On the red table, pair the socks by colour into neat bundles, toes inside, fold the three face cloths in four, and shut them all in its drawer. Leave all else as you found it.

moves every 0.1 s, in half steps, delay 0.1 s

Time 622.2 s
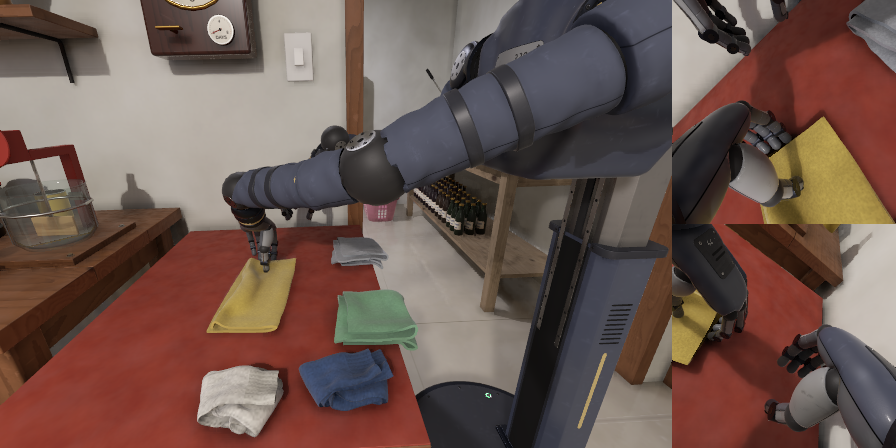C520 R473566450500600500401500512042t515518624i521575625m504575625r488576622l472577610e559547491 L457585419499600493501493400042t515482624i521425626m504425625r487423621l472422609e512517350

L500506498
Lm501499500
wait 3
L500506500502500500500
L500506498506500500500i499499500m499500500
L500506498508500500500t501499500
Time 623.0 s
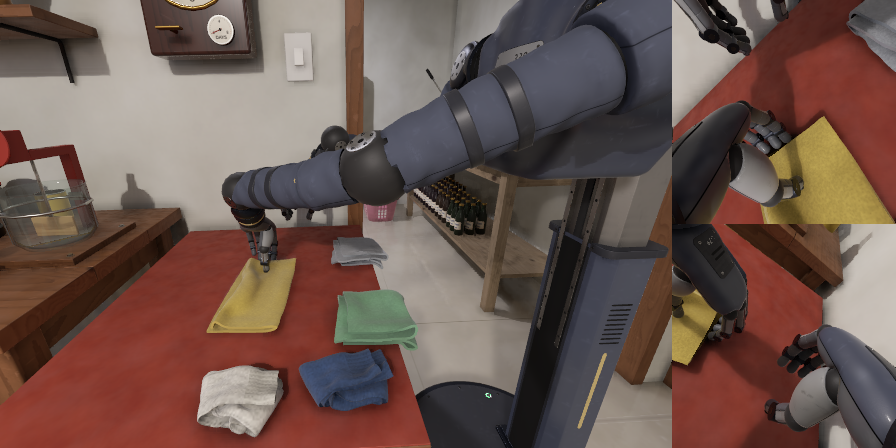C520 R473566450500600500401500512042t515518624i521575625m504575625r488576622l472577610e559547491 L457585419499600495500495400043t515482624i521424626m505424625r487423621l472422609e512518349

hold
L502508498t500496500i500503500m500501500r500506500l500506500
L502508496t501488498i500507499m500503499
Lt501480496i500511498m500505499
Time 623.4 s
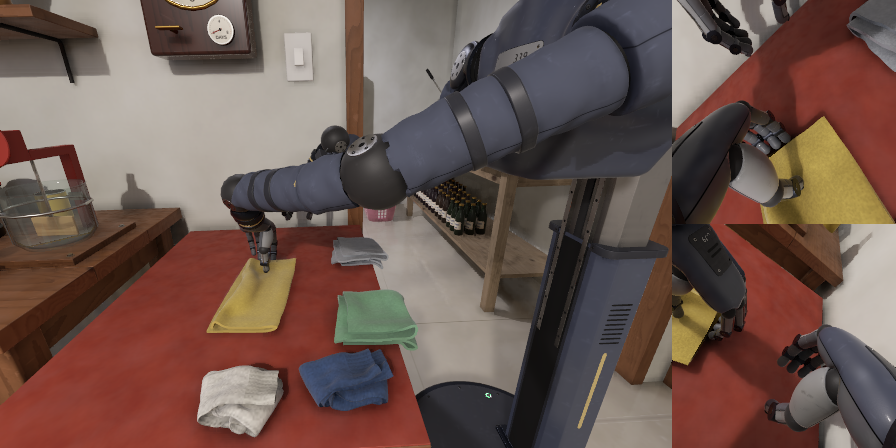C520 R473566450500600500401500512042t515518624i521575625m504575625r488576622l472577610e559547491 L457585419499600496500496400040t515481624i520427625m504425625r487428621l472426609e512518348

L502506496t502478495i500511498m500506499r500503500l500503500
L502506498t502482496i500508498m500506499r500503500l500503500
L500506496t501489497i500507499m500506499r500505500l500505500
L500504496t501492498i500506499m500505499r500505500l500505500
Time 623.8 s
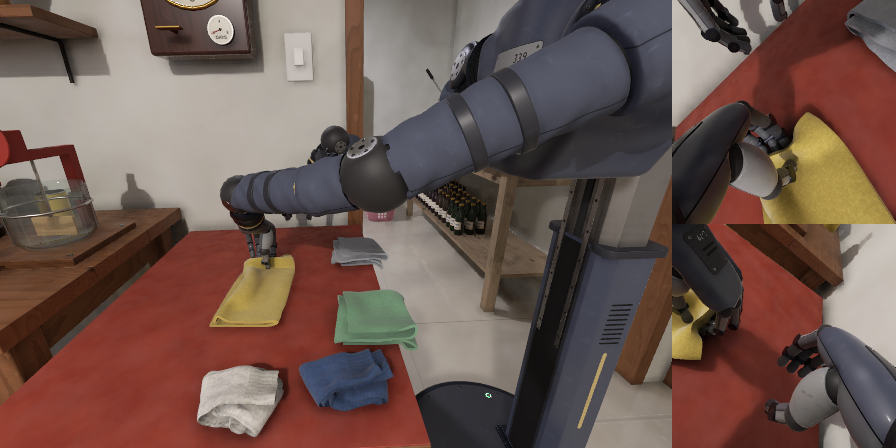C520 R473566450500600500401500512042t515518624i521575625m504575625r488576622l472577610e559547491 L457586418499600497500497400013t516462621i520436624m504432624r487432621l472430609e513519347

L502504496t500494499m500504500r500505500
L502506494t500493498i500507499m500504500r500504500l500503500
Lr500504500l500503500
L500506492t501492497i500509498m500504499l500503500
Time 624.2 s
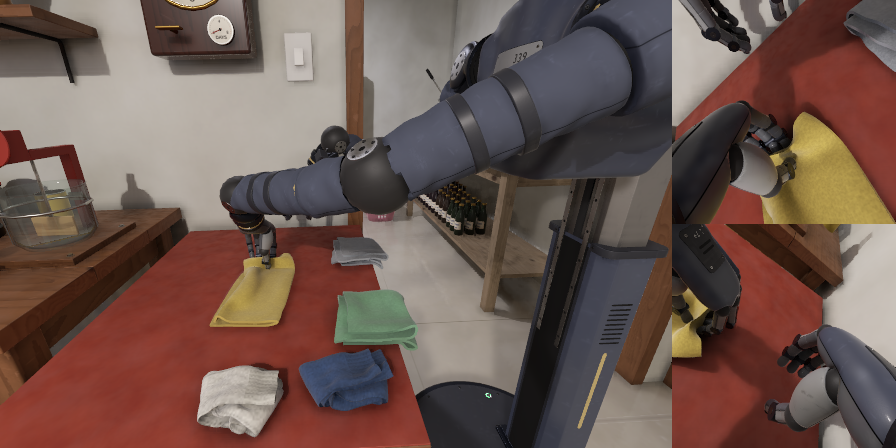C520 R473566450500600500401500512042t515518624i521575625m504575625r488576622l472577610e559547491 L457586418499600497500497400010t516460621i521436624m504436624r487436621l472434609e513519346

L500506492t501492498r500503500l501503500
L500506492t501491497i500510497m500504499
L502506492r500502500
L502506492t501490497m501504499l500501500
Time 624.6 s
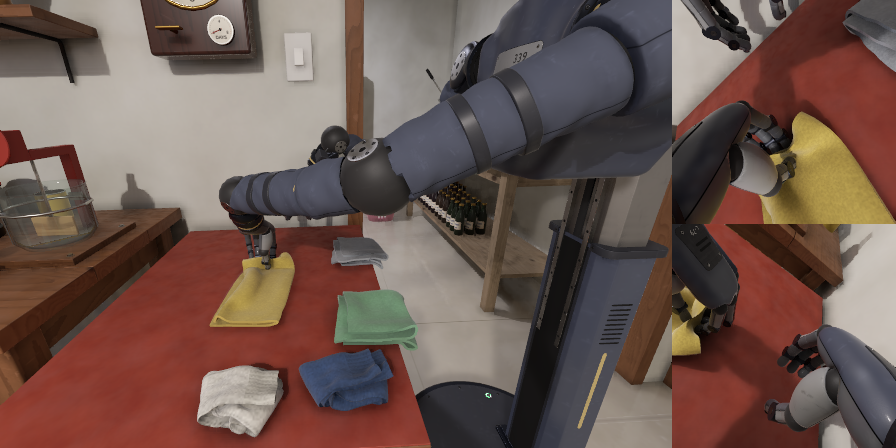C520 R473566450500600500401500512042t515518624i521575625m504575625r488576622l472577610e559547491 L457586417499600497500497400008t516460621i521437625m504437624r487440621l473438609e513520345

L500508492
L500508492i499511497r500501500l500501500
L500506492m500505499l500501500
L499508490t501490496r500501500
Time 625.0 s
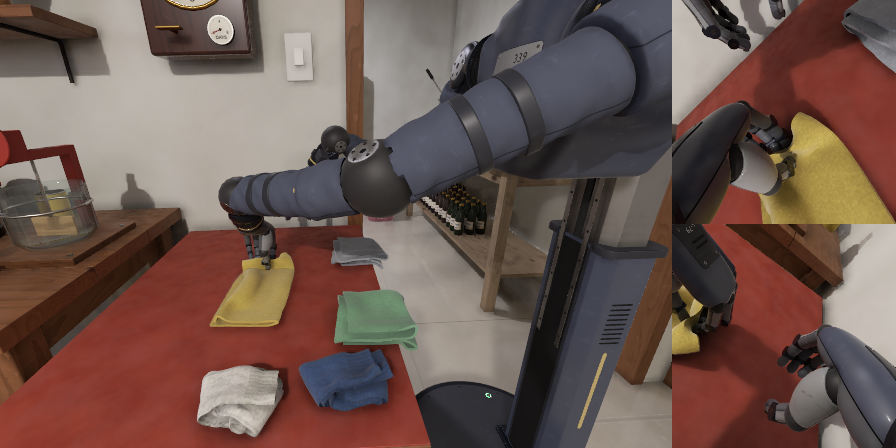C520 R473566450500600500401500512042t515518624i521575625m504575625r488576622l472577610e559547491 L457586416499600497500497400007t516459621i521437625m504438624r487441622l473439609e513520344

Li500512497r500501500l500501500
L500506492r500501500l500501500
Lt501489496r500501500
L500508494m500505499r500502500l500501500
